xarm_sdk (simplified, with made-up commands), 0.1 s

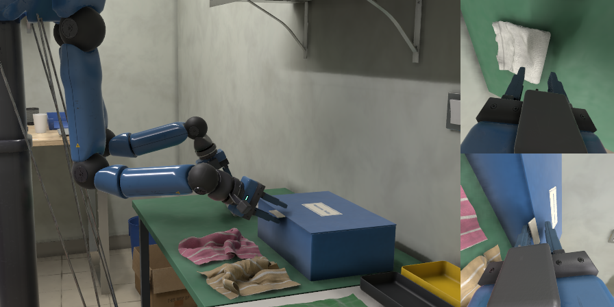R 534 -421 922, 89 1 -45, 45 0 89, 32. L 535 27 880, 42 -5 -91, -90 11 -42, 49. Base. Camera -39 -1748 1334, 31 93 -18, 95 -32 0
right.set_servo_cartesian([533.9, -420.9, 921.9, 116.9, 0.0, 90.3])
right.set_gripper_position(292)
left.set_servo_cartesian([534.9, 27.0, 880.2, -155.0, 0.0, -96.9])
left.set_gripper_position(445)
base.move(0.0, 0.0, 0.0)

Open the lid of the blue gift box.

right.set_servo_cartesian([533.4, -420.2, 924.6, 117.0, 0.0, 90.3])
left.set_servo_cartesian([535.2, 26.8, 880.0, -155.0, 0.0, -96.9])
base.move(0.0, 0.1, 0.0)
